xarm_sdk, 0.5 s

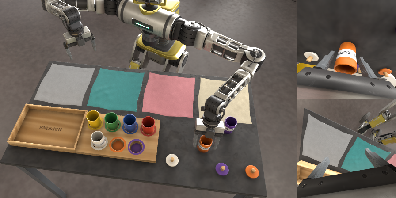R 341 -200 172, 0 0 -100, -87 50 0, 110. L 416 498 40, 35 15 -93, -40 92 -1, 74. Base. Camera 902 507 1003, -49 -29 -82, -51 86 0
right.set_servo_cartesian([340.6, -199.9, 172.1, -179.8, 0.1, -119.8])
right.set_gripper_position(850)
left.set_servo_cartesian([416.0, 498.4, 39.8, -179.7, 22.3, -156.3])
left.set_gripper_position(575)
base.move(0.0, 0.0, 0.0)

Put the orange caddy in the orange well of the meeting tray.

left.set_servo_cartesian([416.1, 498.2, 40.2, -179.7, 22.3, -156.2])
left.set_gripper_position(369)
base.move(-0.1, 0.0, 0.0)
